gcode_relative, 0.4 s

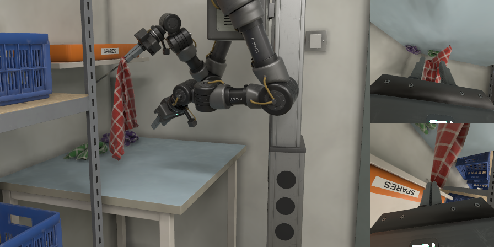R 475 -77 1188, 72 31 -62, -66 59 -46, 2. L 335 8 953, 61 -49 -62, 55 83 -12, 36. Base. Camera -79 1489 1236, 21 -96 -18, -98 -21 -1

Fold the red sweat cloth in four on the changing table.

T1 G91 G1 X0.0 Y0.0 Z0.0 A0.0 B0.0 C0.0 S3.0
T2 G91 G1 X-2.2 Y-3.7 Z-0.6 A-0.8 B0.7 C0.8 S36.2
